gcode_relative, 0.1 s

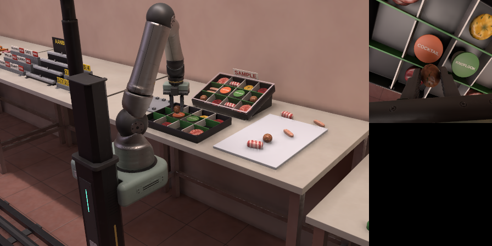R 416 146 82, 0 0 -100, 54 -84 0, 32. Base. Camera -831 -1109 762, 66 64 -39, 69 -72 -3

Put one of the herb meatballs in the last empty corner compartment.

G91 G1 X-13.1 Y20.9 Z-0.9 A-0.1 B-0.1 C1.2 S31.2
